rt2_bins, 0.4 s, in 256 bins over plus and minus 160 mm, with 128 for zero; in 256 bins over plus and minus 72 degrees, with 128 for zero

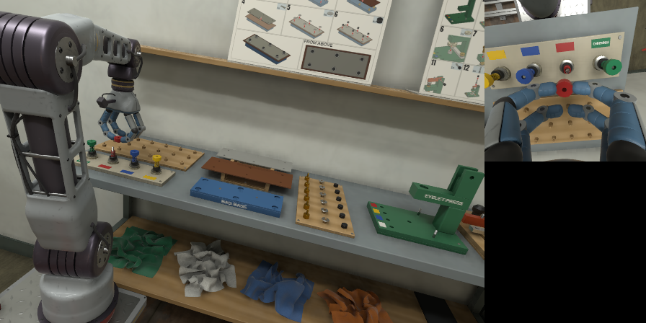R 577 71 66, -1 1 -100, 9 100 0, 19, tips 18 -18 131, 18 17 131, -18 11 129, -18 -11 129. Base. Camera -172 -417 379, 92 14 -36, 21 -97 15

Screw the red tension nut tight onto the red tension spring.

0 116 139 122 128 128 172 246 128 126 129 128 129 128 128 130 129 128 126 129 128 128 128
